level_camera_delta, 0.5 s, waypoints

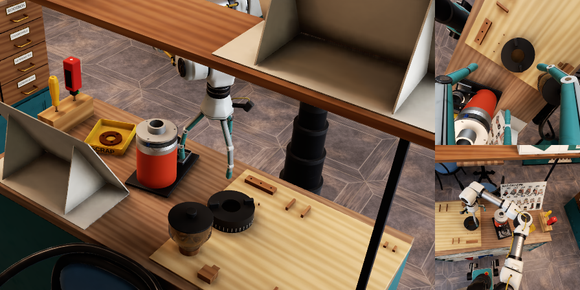R 48 967 1294, 0 100 1, -51 1 -86, 154, tips 0 -84 200, 72 42 200, -72 42 200. Base. Camera 1991, 4 58 81, 100 -6 0

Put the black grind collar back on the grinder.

R555594460499452500501t500501500i500500500m500500500 B500500500
